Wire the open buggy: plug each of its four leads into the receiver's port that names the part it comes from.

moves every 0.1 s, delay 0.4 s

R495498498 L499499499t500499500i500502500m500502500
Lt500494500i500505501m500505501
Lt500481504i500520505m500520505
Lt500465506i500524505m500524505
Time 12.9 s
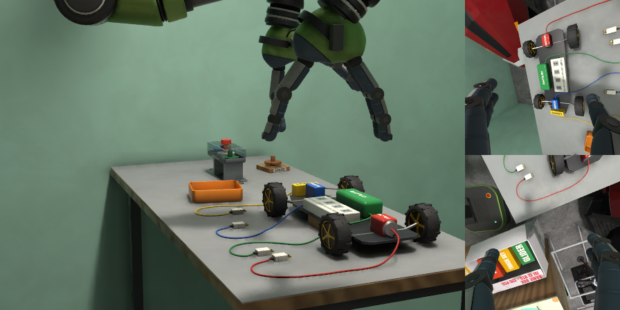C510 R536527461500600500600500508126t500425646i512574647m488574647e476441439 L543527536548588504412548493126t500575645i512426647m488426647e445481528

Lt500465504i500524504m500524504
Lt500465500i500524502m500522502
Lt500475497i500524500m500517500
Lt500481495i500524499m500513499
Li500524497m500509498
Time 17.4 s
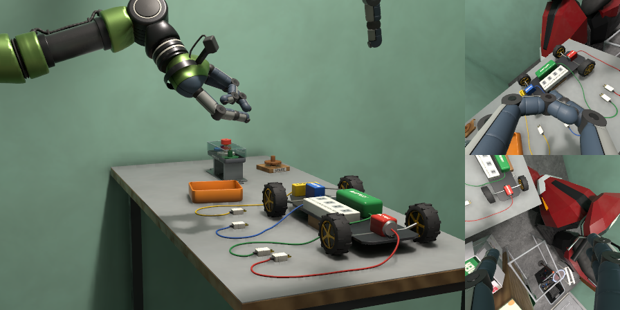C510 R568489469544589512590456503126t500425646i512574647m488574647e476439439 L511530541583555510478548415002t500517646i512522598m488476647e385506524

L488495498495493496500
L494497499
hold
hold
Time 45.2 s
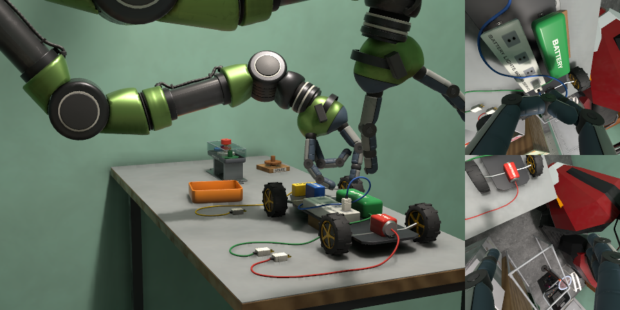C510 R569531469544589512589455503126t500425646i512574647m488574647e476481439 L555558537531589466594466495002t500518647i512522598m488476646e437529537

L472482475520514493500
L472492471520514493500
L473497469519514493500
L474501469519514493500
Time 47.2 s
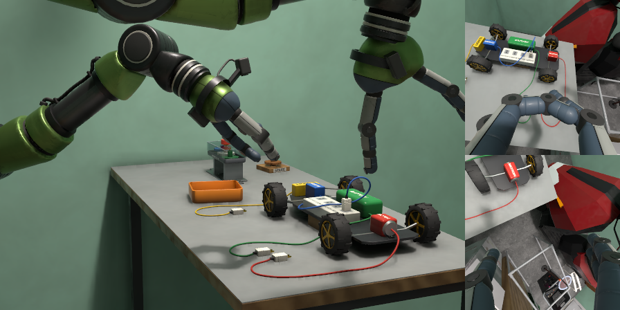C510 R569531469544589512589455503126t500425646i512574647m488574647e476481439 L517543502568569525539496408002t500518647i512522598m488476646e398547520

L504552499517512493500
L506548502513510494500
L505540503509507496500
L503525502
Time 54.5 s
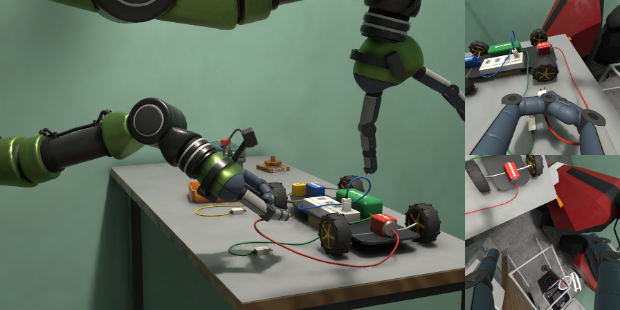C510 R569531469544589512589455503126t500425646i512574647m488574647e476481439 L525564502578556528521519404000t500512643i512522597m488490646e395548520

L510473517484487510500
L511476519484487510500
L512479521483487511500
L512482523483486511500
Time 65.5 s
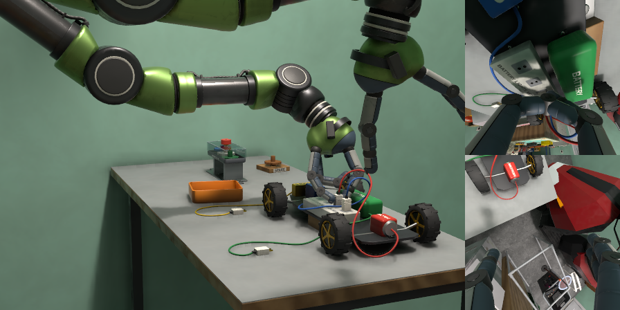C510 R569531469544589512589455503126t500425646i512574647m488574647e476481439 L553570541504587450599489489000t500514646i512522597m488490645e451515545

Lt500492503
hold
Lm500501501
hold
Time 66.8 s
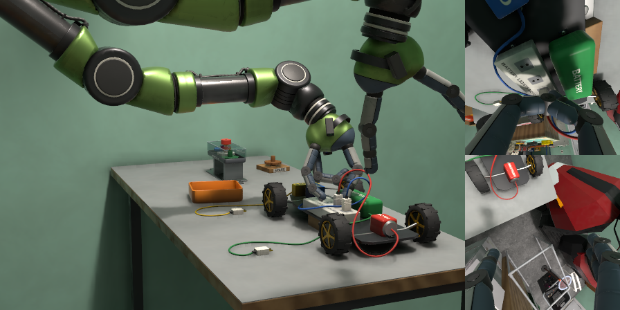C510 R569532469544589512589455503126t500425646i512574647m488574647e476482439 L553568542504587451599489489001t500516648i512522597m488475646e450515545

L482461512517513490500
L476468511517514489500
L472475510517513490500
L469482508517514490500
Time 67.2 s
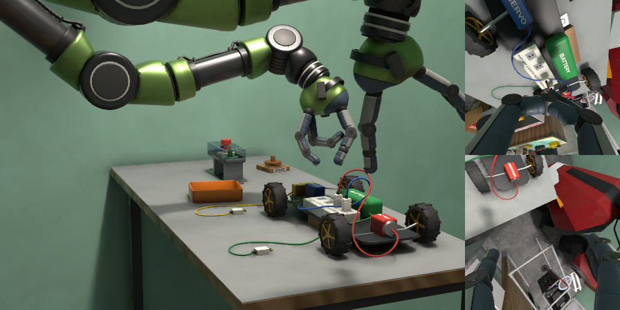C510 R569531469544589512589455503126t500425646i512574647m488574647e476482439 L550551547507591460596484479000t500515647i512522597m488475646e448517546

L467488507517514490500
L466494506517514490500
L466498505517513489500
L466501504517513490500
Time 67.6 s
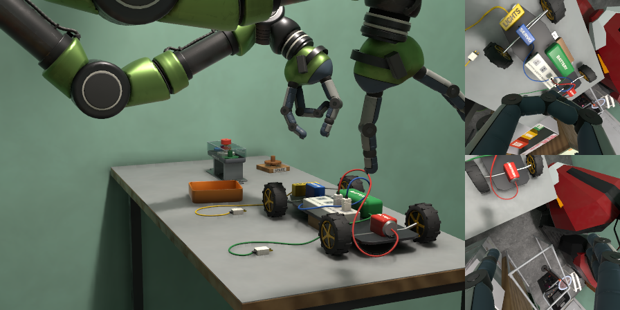C510 R569531469544589512589455503126t500425646i512574647m488574647e476481439 L543540552514596477589478461000t500515647i512522597m488475646e444522545

L466503503517513490500
L466504503518514490500
L467504503517514489500
L467504503517514489500
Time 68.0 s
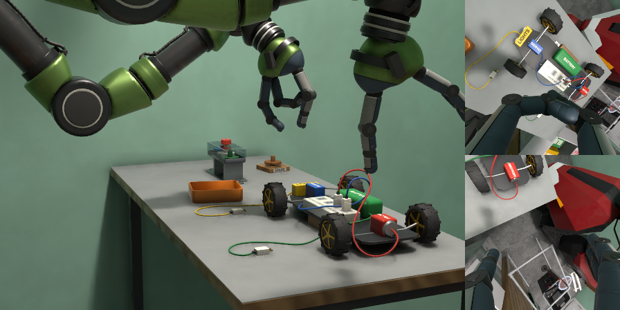C510 R569531469544589512589455503126t500425646i512574647m488574647e476481439 L533537555524597494579477443000t500515647i512522597m488475646e435530543

L467504503517513490500
L466505503517513490500
L466505503517513490500
L466507504517513489500
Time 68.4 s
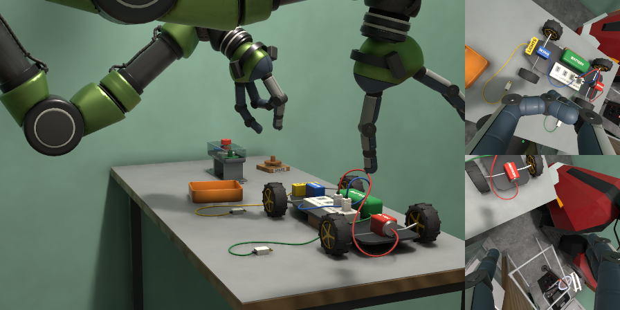C510 R569531469544589512589455503126t500425646i512574647m488574647e476481439 L522538557536593508566481427000t500515647i512522597m488475646e423537539

L467510504517513489500
L468515505518513489500
L471519504518514490500
L475525505518514490500
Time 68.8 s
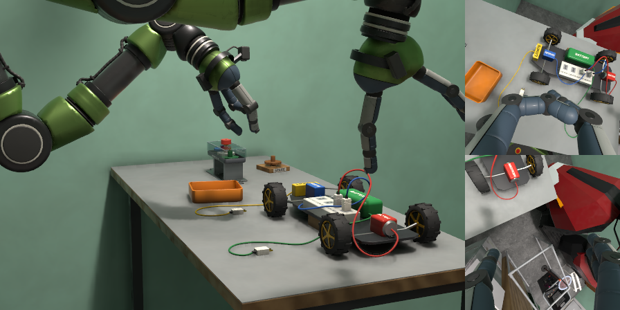C510 R569531469544589512589455503126t500425646i512574647m488574647e476481439 L512540558549585519551489415000t500515647i512522597m488475646e409544535

L480531505517514490500
L486537505517513489500
L492542504517513489500
L499545504517513489500
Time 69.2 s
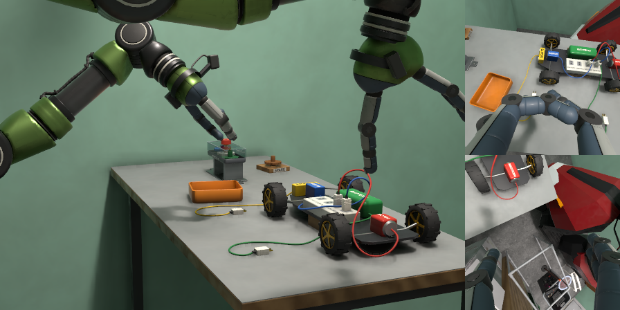C510 R569531469544589512589455503126t500425646i512574647m488574647e476481439 L503543560562574526539500408000t500515647i512522597m488475646e393548529

L503547504516512490500
L505543503512509492500
L505537502509506495500
L503523501
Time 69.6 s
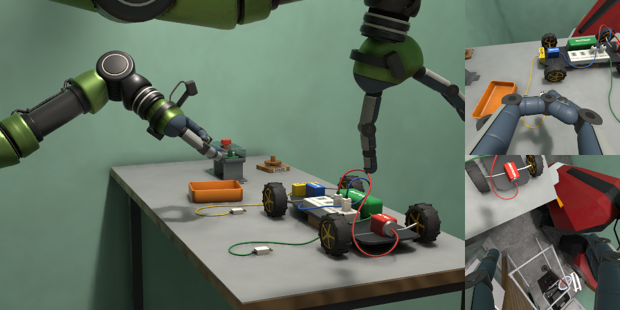C510 R569531469544589512589455503126t500425646i512574647m488574647e476481439 L497555562576559528523516404000t500515647i512522597m488475646e380549522

hold
hold
hold
hold
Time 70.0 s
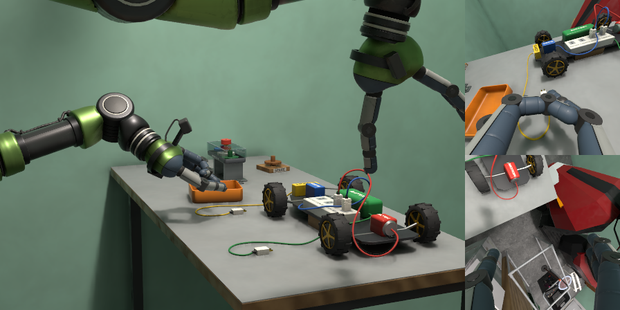C510 R569531469544589512589455503126t500425646i512574647m488574647e476481439 L498570564584547527514529405000t500515647i512522597m488475646e376548520

L500499500
L501500500
L504503501
L508507503
L512511504
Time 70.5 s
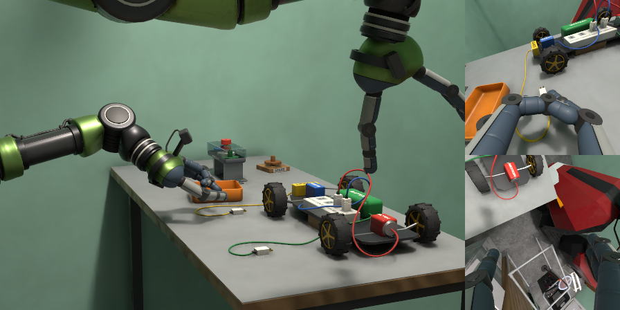C510 R569531469544589512589455503126t500425646i512574647m488574647e476481439 L499573564585545527513531406000t500515647i512522597m488475646e376548520

L514514505500501500500
L513515504
L511514504
L508513503
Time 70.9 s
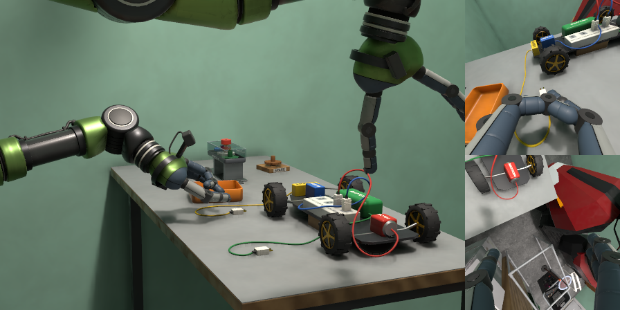C510 R569531469544589512589455503126t500425646i512574647m488574647e476481439 L500574564585545527513531406000t500515647i512522597m488475646e377548520

L505510502
hold
L500503500
hold
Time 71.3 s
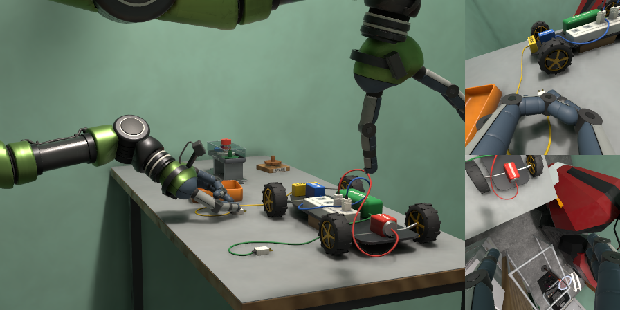C510 R569531469544589512589455503126t500425646i512574647m488574647e476481439 L505580566585545526513531406000t500515647i512522597m488475646e381549523

hold
hold
Lt500496500m500510501
Lt500493499m500515498
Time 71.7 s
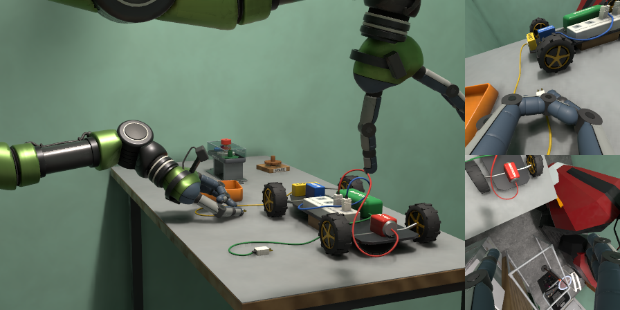C510 R569531469544589512589455503126t500425646i512574647m488574647e476481439 L506582567585545526512531406000t500515647i512522597m488475646e382549524

Lt500489497m500516497
Lt500488495m500517495
Lt500489495m500518494
L499499499t500490494m500518493
Lt500492494
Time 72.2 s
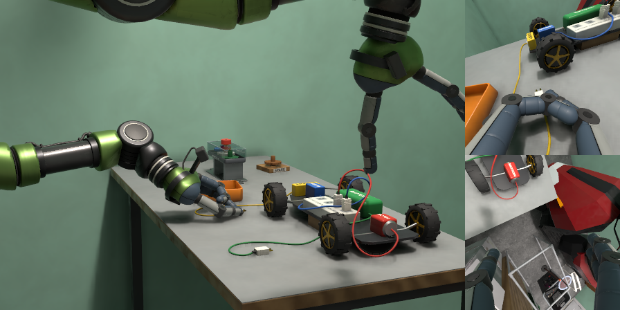C510 R569531469544589512589455503126t500425646i512574647m488574647e476481439 L506582567585545526512531406000t500510647i512522597m488484646e383549524

Lt500493494
Lt500494496
Lt500495498
Lt500495500
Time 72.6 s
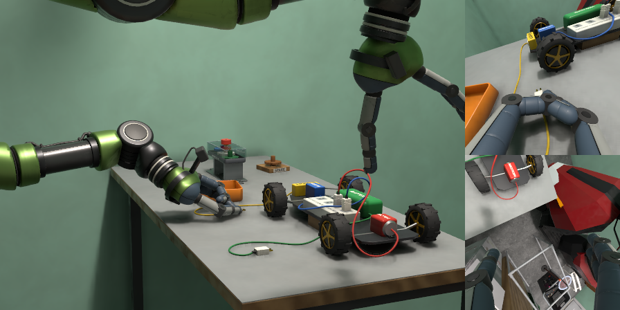C510 R569531469544589512589455503126t500425646i512574647m488574647e476481439 L506582567585545526513531406000t500508645i512522597m488485647e382549524

hold
hold
hold
L501488499
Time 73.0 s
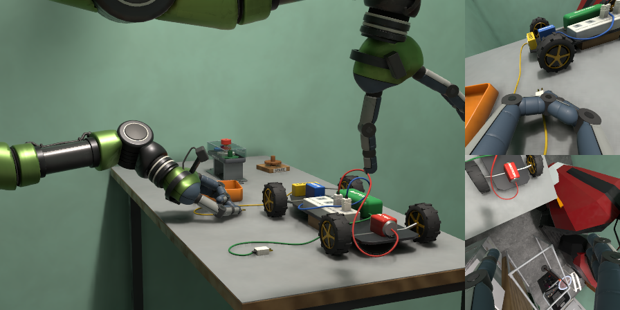C510 R569531469544589512589455503126t500425646i512574647m488574647e476481439 L506582567585545526513531406000t500509644i512522597m488486646e382549524

L503476498499499500500
L506461498495496502500
L506455497489492505500
L507453497485489507500
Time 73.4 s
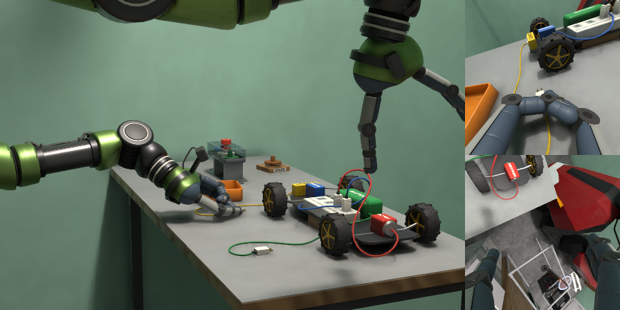C510 R569531469544589512589455503126t500425646i512574647m488574647e476481439 L506582567585545526513531406000t500510646i512522597m488487646e383549524

L506456497483488508500
L507460497483488508500
L507463497483487508500
L508465497483487508500
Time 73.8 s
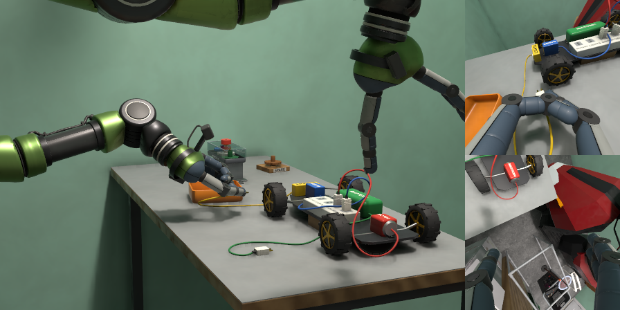C510 R569531469544589512589455503126t500425646i512574647m488574647e476481439 L508570566582550527517525405000t500511646i512522597m488488646e384549525

L509467496482487509500
L511470496482487509500
L514472495482487509500
L516475495482487509500
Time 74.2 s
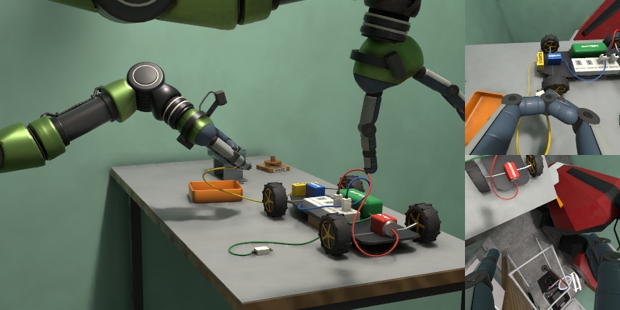C510 R569531469544589512589455503126t500425646i512574647m488574647e476481439 L511557565572563527529508405000t500511646i512522597m488488646e391548528

L518477494482487509500
L519480494483487508500
L521483493483487508500
L522486493483487508500
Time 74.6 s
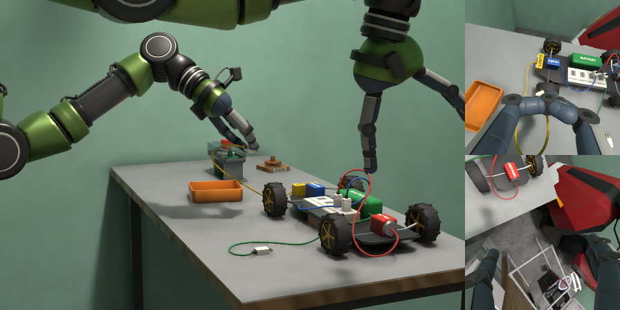C510 R569531469544589512589455503126t500425646i512574647m488574647e476481439 L514549564563574524542494409000t500511646i512522597m488488646e401546533

L524489493482487509500
L524492492482487509500
L525494492482487508500
L525497492483487508500
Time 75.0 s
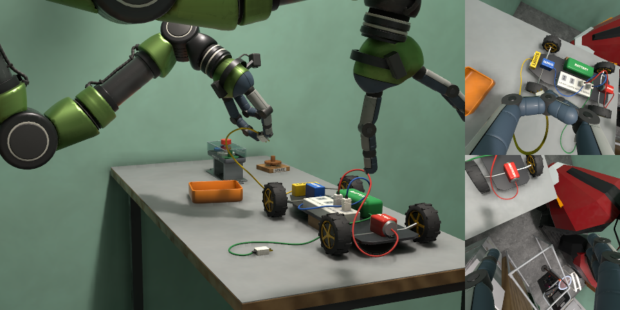C510 R569531469544589512589455503126t500425646i512574647m488574647e476481439 L521542562550585515558481421000t500511646i512522597m488488646e413542537

L526499492483487508500
L526502492483487508500
L526504491483487508500
L524508490483487508500
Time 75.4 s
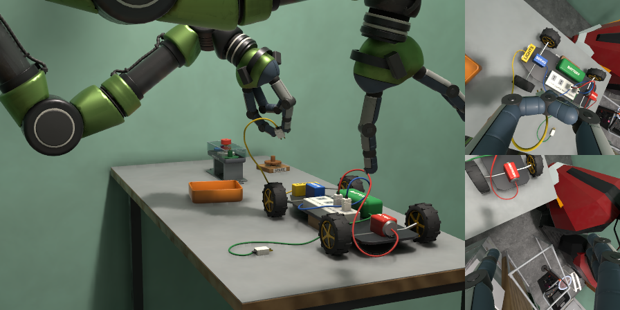C510 R569532469544589512589455503126t500425646i512574647m488574647e476481439 L530540559539592503571472435000t500511646i512522597m488488646e424537540

L523511490482487509500
L522516490482487508500
L521520490483487508500
L518526489483487508500
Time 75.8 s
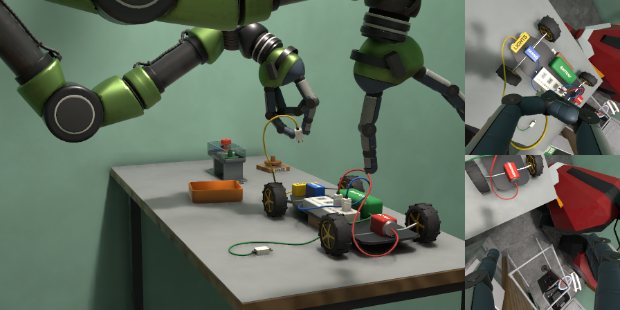C510 R569531469544589512589455503126t500425646i512574647m488574647e476481439 L537541557531595492581469451000t500511646i512522597m488488646e433531543

L515531489483487509500
L512535489484487508500
L509537489485489507500
L505534490490492504500
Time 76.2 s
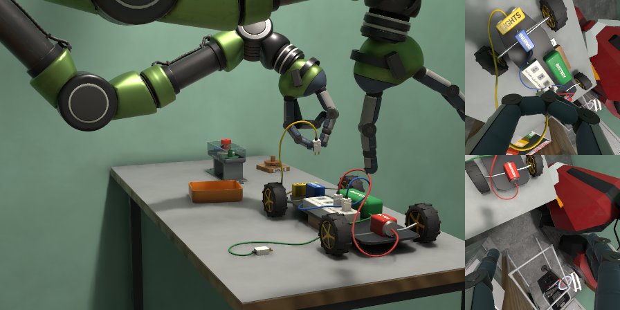C510 R569531469544589512589455503126t500425646i512574647m488574647e476481439 L546547553522594474592471472000t500511646i512522597m488488646e439526544

L503527492
L501517495498498501500
hold
hold
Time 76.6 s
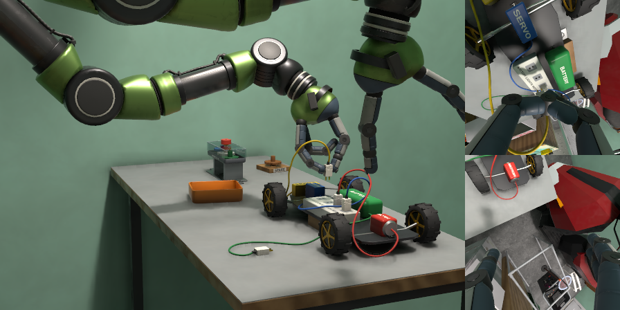C510 R569531469544589512589455503126t500425646i512574647m488574647e476481439 L550557550518590461596476489000t500511646i512522597m488488646e441524544

hold
hold
L498501499501500498500
L497502499502499497500
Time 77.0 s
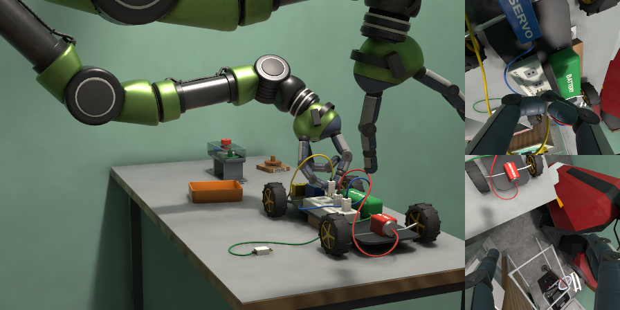C510 R569531469544589512589455503126t500425646i512574647m488574647e476482439 L551565548518589457597478494000t500511646i512522597m488488646e442524544

L497504499502499496500
L497504499502499496500
L498504499
L498503499
L499503499
L499503499
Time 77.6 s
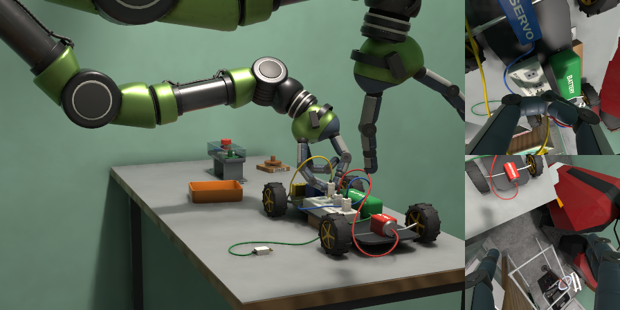C510 R569532469544589512589455503126t500425646i512574647m488574647e476481439 L551566548520589458597476494000t500511646i512522597m488488646e440525543

L499503499
L499504498
L499506498
L499507498
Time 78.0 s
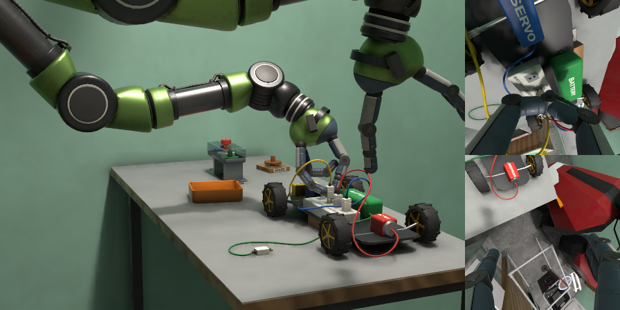C510 R569531469544589512589455503126t500425646i512574647m488574647e476481439 L550567548522589460596473494000t500511646i512522597m488488646e439527543

L499507498
hold
hold
hold
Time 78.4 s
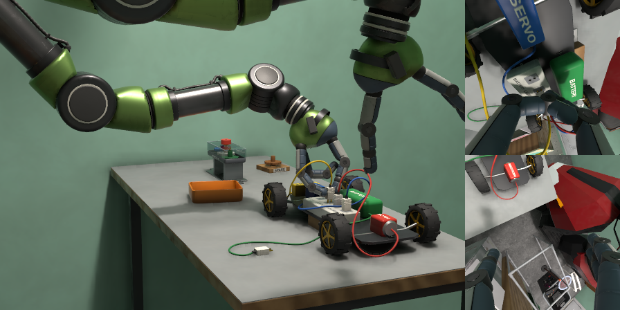C510 R569531469544589512589455503126t500425646i512574647m488574647e476481439 L551568548523589460596473495000t500511646i512522597m488488645e439526543

hold
L501505499497500508500
L503506499495500514500
L503506500495500514500
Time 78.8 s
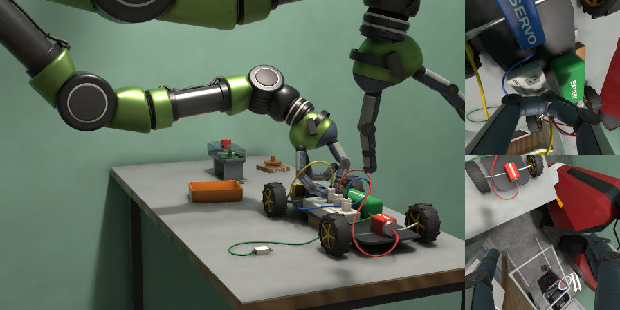C510 R569531469544589512589455503126t500425646i512574647m488574647e476481439 L551569548523589459596473495000t500512646i512522597m488489645e439526543

L501506499498500507500
L498505498502500496500t500497499
L495505497506500486500t500494498
L493505496508500480500t500492497
L492505496509499479500t500488496
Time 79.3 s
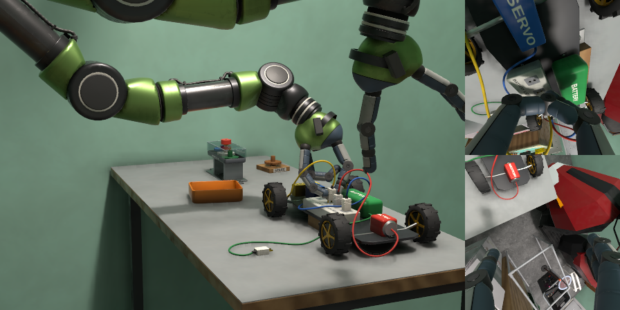C510 R568531469545589512589455503126t500425646i512574647m488574647e476481439 L551569548513589455598483496000t500512646i512522597m488489644e445521545

L494505496507499484500t500485494
L497505497504500493500t500482492
L500505498499500504500
L503506500495501514500
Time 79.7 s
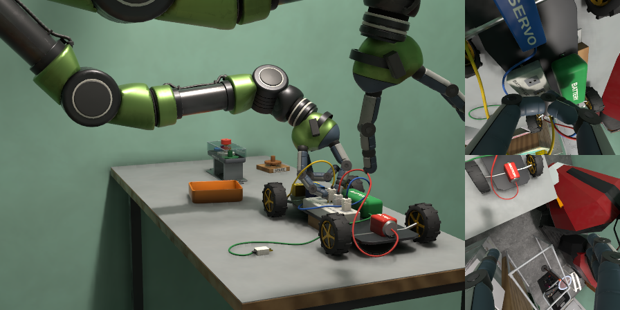C510 R568531469544589512589455503126t500425646i512574647m488574647e476481439 L550570548522588459596474495000t500513647i512522597m488489644e439526543

L505506501492500520500
L505507501491500522500
L503505500494500517500
L500504499498500508500t500500501
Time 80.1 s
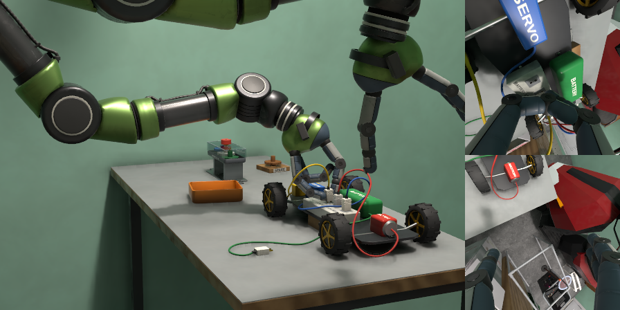C510 R568531469544589512589455503126t500425646i512574647m488574647e476481439 L550570547533587463592462494000t500511646i512522597m488489644e433531541

L497505498503500497500t500501501
L494505497506500487500t500502502
L493505496508500481500t500501501
L493505496508500479500t500498500
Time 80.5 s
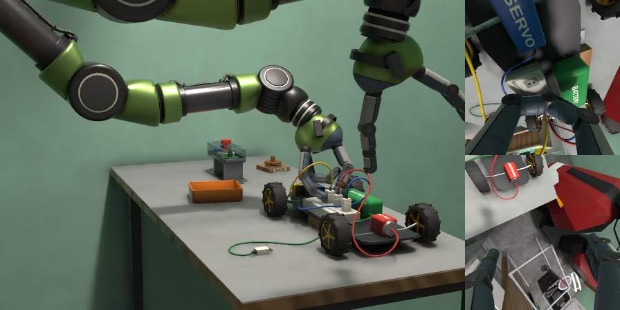C510 R569531469544589512589455503126t500425646i512574647m488574647e476481439 L551570548514588455598483496000t500508645i512522597m488486645e444521545

L495505497506500484500t500493497
L497504498503500492500t500487494
L501503499499500504500t500482492
L504503500495500513500t500478489
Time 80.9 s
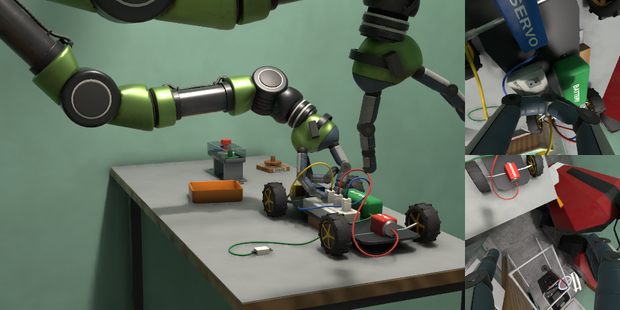C510 R568531469544589512589455503126t500425646i512574647m488574647e476481439 L550571548522589459596474495000t500514647i512522597m488490644e439526543

L504503500495500515500t500475487
L503503500496500512500
L500504499499500505500
L497504499501500500500
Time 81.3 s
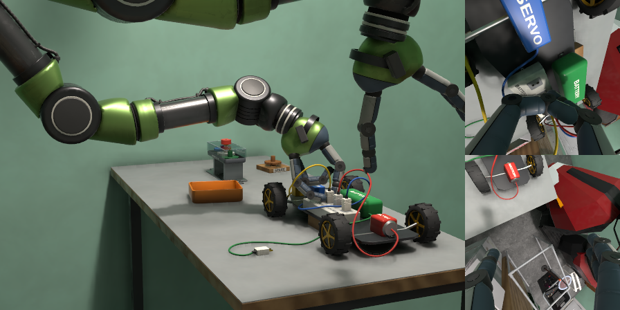C510 R568531469544589512589455503126t500425646i512574647m488574647e476481439 L549571547534587463592462493000t500514647i512522597m488491643e433531541

L496501500t500501502
L496498501t500502503
Lt500502503
Lt500498501
